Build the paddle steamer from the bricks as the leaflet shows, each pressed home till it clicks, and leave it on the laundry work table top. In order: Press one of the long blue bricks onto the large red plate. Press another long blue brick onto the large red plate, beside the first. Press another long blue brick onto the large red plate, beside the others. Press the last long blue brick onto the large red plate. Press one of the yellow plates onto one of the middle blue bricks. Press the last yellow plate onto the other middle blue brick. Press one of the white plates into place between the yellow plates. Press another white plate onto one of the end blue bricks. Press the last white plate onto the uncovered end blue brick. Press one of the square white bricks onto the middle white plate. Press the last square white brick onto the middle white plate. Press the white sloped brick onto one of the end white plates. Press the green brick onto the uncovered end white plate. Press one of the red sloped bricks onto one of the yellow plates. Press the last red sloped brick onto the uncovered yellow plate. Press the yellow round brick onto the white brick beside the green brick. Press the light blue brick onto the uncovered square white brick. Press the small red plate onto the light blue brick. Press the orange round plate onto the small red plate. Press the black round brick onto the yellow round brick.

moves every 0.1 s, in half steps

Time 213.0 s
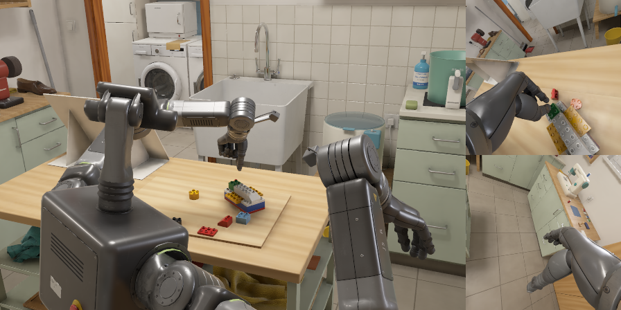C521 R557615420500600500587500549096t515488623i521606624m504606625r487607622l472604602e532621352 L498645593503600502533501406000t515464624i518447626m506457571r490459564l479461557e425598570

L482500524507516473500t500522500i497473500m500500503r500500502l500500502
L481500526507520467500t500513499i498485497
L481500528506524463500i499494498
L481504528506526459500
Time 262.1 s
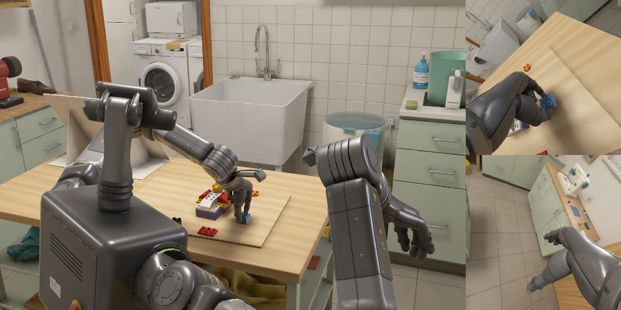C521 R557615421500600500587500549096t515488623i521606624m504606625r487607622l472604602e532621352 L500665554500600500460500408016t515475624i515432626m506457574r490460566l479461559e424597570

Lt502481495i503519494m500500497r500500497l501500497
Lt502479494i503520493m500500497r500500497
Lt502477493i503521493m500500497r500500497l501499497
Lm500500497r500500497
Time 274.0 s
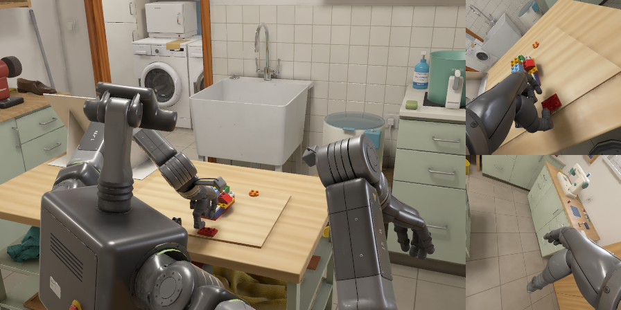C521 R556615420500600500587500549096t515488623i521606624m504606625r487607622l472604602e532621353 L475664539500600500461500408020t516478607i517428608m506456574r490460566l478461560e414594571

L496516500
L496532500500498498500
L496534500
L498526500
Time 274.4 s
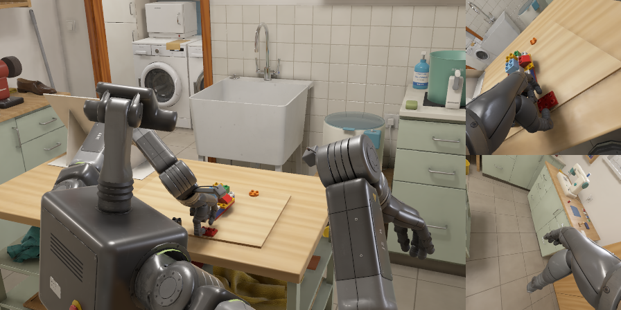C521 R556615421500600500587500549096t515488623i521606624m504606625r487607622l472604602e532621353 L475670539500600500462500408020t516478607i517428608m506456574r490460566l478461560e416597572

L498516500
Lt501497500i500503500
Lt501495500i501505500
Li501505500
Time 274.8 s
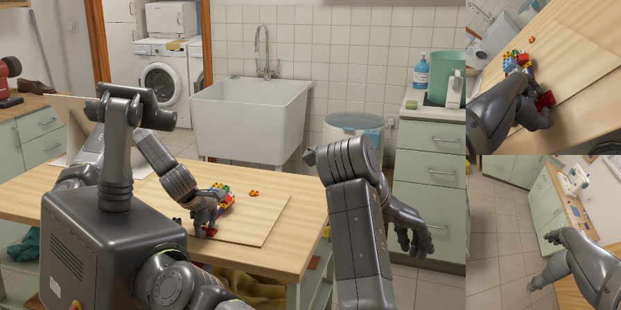C521 R556615420500600500587500549096t515488623i521606624m504606625r487607622l472604602e532621353 L475671539500600500462500408016t517475607i517431608m506456574r490460566l478461560e417598573

Li501505500
Lt500501499i500501499
L498500500t500499498i500503498m500500498r500500499l501500499
Lt500495498i500505498m500500497r500500497l501500497
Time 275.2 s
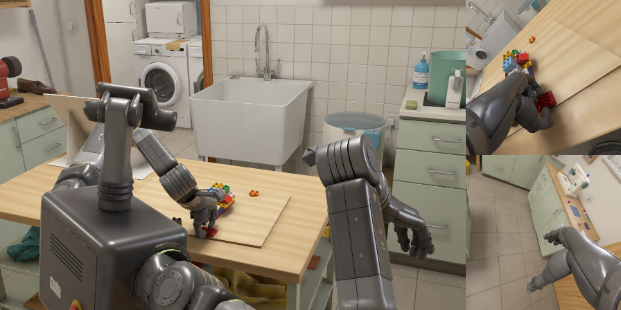C521 R556615421500600500587500549096t515488623i521606624m504606625r487607622l472604602e532621353 L475671539500600500462500408015t517475606i517433607m506456573r490460565l479461559e417598573

Li501505498m500500497
Lt500494498i501507498m500500497r500500497l501500497
Lm500500497r500500497
Lm500500497r500500497l500500498
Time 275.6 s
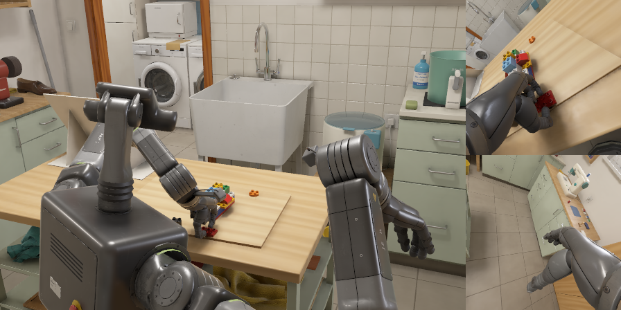C521 R556615420500600500587500549096t515488623i521606624m504606625r487607622l472604602e532621353 L475671539500600500462500408015t517475607i517433608m506456569r491460561l479461555e417598573

Lt500493498m500500497r500500497l500500498
hold
Lm500500497r500499498l500499498
hold
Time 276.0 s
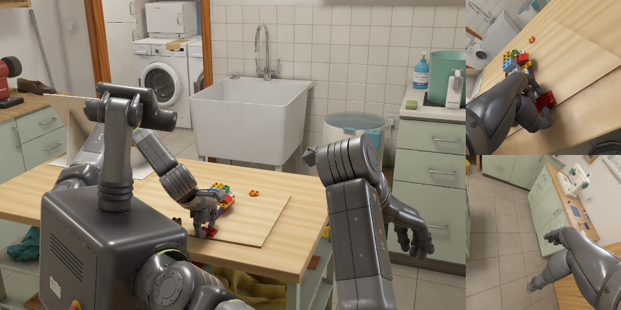C521 R556615420500600500587500549096t515488623i521606624m504606625r487607622l472604602e532621353 L475671539500600500462500408015t517475607i517433608m506456566r491460558l479460553e417598572

L498488500m500500497r499499498l500499498
L498470500
L498444502e477468490
L498422502m500499499r500498499l500499499e468456485
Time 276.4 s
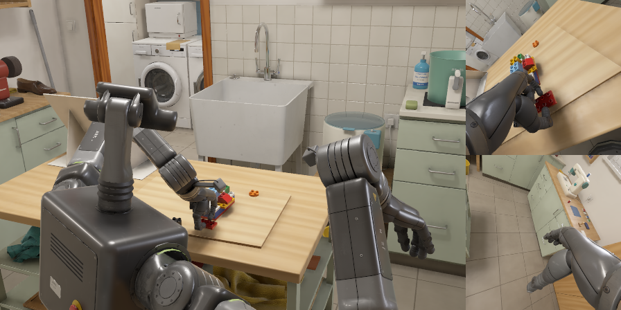C521 R557615421500600500587500549096t515488623i521606624m504606625r487607622l472604602e532621353 L475665539500600500462500408015t517475607i517433608m506456563r490459557l479459551e414595572

L498414504500508500500
L499416512500522500500
L501436526500538500500
L500468538500552500500
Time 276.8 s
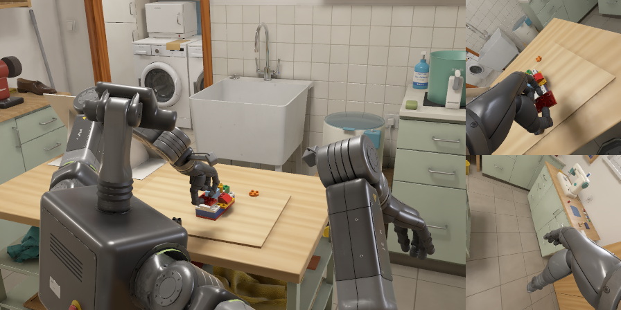C521 R556615420500600501587500549096t515488623i521606624m504606625r487607622l472604602e532621352 L476648542500600500444500417016t517475607i517433608m506455563r490457556l478458551e402591571

L502490544500560500500
L502498542500564500500e414554509
L502498538500564498500
L502498536500564498500
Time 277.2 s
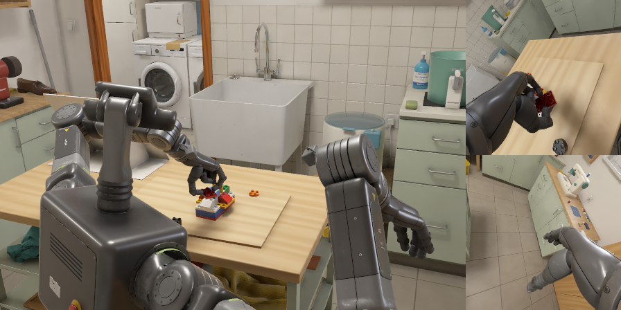C521 R556615421500600500587500549096t515488623i521606624m504606625r487607622l472604602e532621352 L476647551500600499413500451016t517475607i517433608m506455563r490457556l478458551e384603573

L502500538500564498500
L502500538500564498500
L502500538502564498500
L504498540502564500500
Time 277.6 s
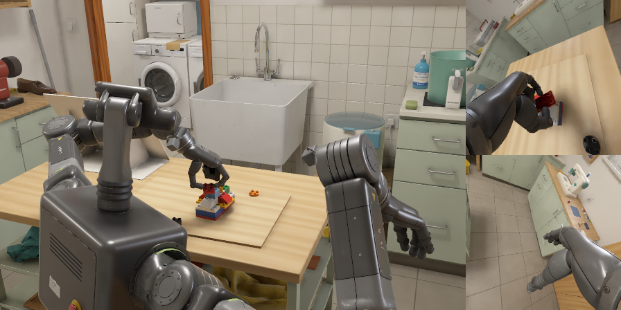C521 R556615421500600500587500549096t515488623i521606624m504606625r487607622l472604602e532621352 L477648559500600499400500496016t517475607i517433608m506455563r490457556l478458551e377611573

L504500538500560500500
L504502536500554500500e513504505
L501508532500546498500
L500510524500536498500
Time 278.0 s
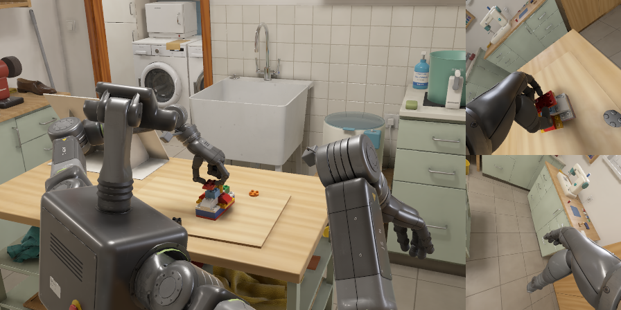C521 R556615421500600500587500549096t515488623i521606624m504606625r487607622l472604602e532621353 L478649566501600498405501533016t517475607i517433608m506455563r490457556l478458551e379613574

L499514514502526500500
L499512508502518500500
hold
L500500500500504500500
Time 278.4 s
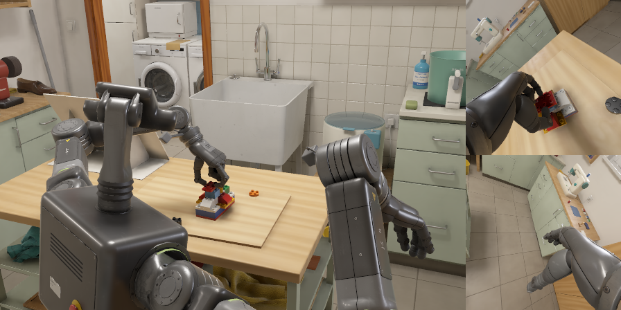C521 R556615421500600500587500549096t515488623i521606624m504606625r487607622l472604602e532621353 L478651568501600499410501543016t517475607i517433608m506455563r490457556l478458551e381614575

hold
hold
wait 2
L498502500494498505500
L500506500489496507500
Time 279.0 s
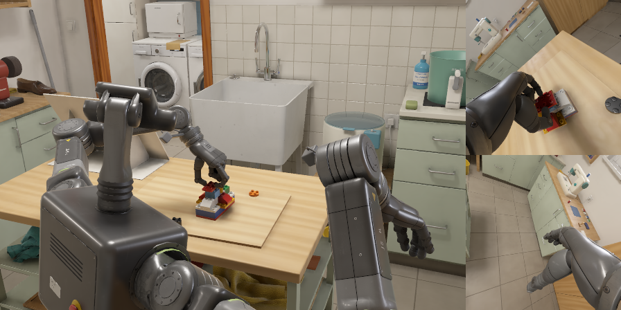C521 R556615421500600500587500549096t515488623i521606624m504606625r487607622l472604602e532621353 L478651568499600498410500543016t517475607i517433608m506455563r490457556l478458551e382614575

L500508500490498505500
L500508500
hold
L498500498
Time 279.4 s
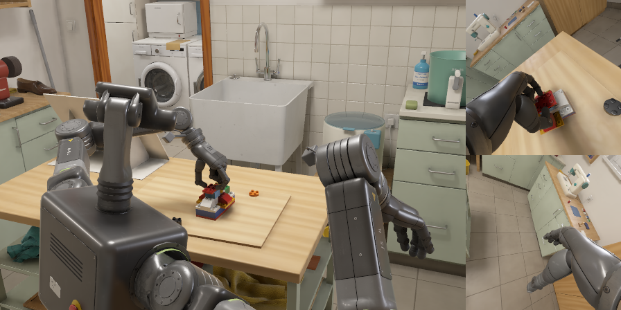C521 R556615421500600500587500549096t515488623i521606624m504606625r487607622l472604602e532621353 L478653568497600493409500542016t517475607i517433608m506455563r490457556l478458551e383614575

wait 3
L498502500
L498504500t501495498i501505498
L498500500t500498499i500502499
L498496500t500501500i500499500
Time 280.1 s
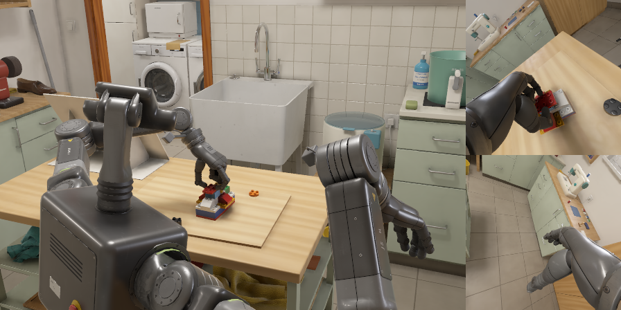C521 R556615421500600500587500549096t515488623i521606624m504606625r487607622l472604602e532621353 L478653568497600494409500542016t517475607i517433608m506455563r490457556l478458551e383614575

L498490500t500502500i500499500
L498482500t500503500i500498500
L498478498504500498500t499505500i499494500m500501503r500501502l500501502
L496478498508500497500t499509502i499489501m500501507r500501504l500501503
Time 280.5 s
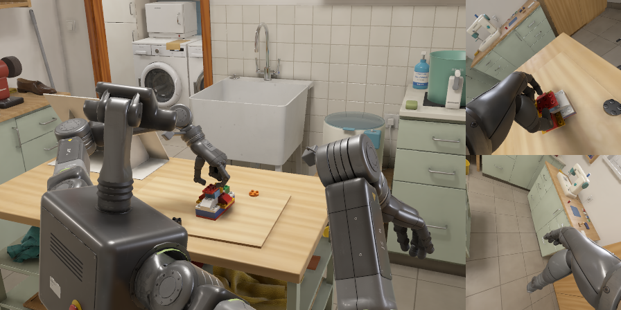C521 R556615421500600500587500549096t515488623i521606624m504606625r487607622l472604602e532621353 L478651568497600494409500542019t517477607i517431608m506455563r490458556l478458551e383614575

L483482508510500497500t498511506i498487507m500502507r500503505l501503504
L470486517508500497500m500500506r500501506l501501505
L464494524506500497500m500500505e467502487
L466500524t499502502r500499503l500500503
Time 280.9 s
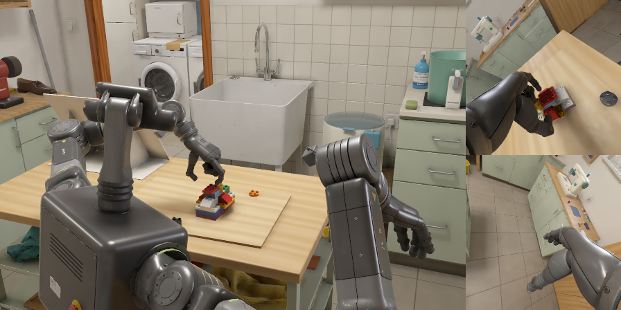C521 R556615421500600500587500549096t515488623i521606624m504606625r487607622l472604602e532621353 L473648571500600500409500542037t515489613i515417615m506457572r490460563l479461557e378614574

L477500514500500500500t500501501r500500502
Lr500500502l500500502
hold
hold
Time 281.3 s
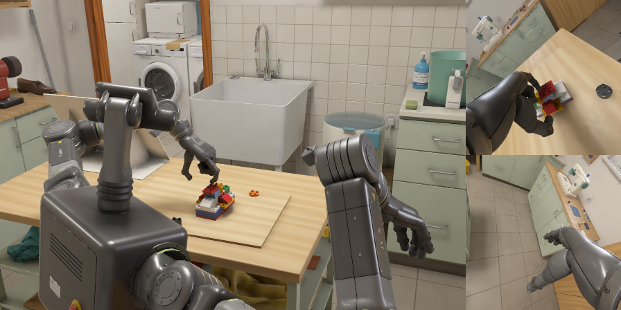C521 R556615421500600500587500549096t515488623i521606624m504606625r487607622l472604602e532621353 L470648573500600500409500542038t515490614i515417615m506457574r490460566l478461559e376614573

hold
L498500500
hold
hold
L500500498
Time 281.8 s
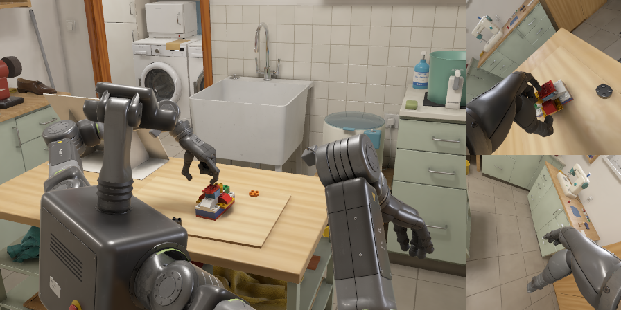C521 R556615421500600500587500549096t515488623i521606624m504606625r487607622l472604602e532621353 L470648573500600500409500542038t515490614i515417615m506457574r490459566l478461560e376615573

L500510498
L498524500
L498528500
L498528500
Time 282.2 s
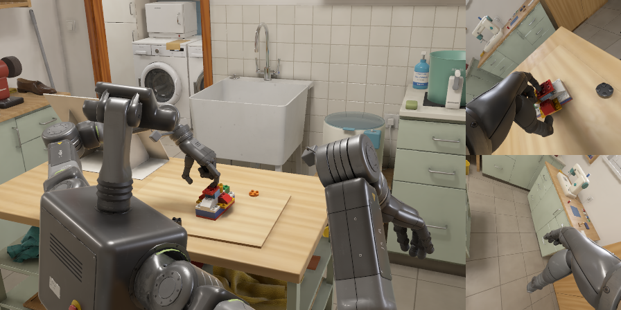C521 R556615420500600500587500549096t515488623i521606624m504606625r487607622l472604602e532621353 L471651573501600500409501542038t515490614i515417613m506457574r490459566l478461560e375616573

L498526500
L496522502i500499502
L496522502i500499503
L496524502
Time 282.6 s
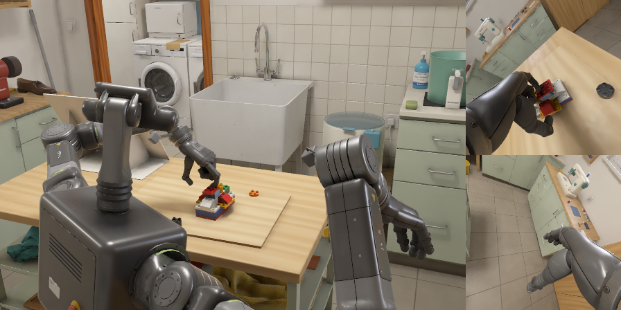C521 R556615420500600501587500549096t515488623i521606624m504606625r487607622l472604602e532621353 L471652573503600500409503542038t515490614i515418613m506457574r490459566l478461560e374616573

Li501499504
hold
Li501498505
hold
L496524502i501497505
L496516502
L496506500
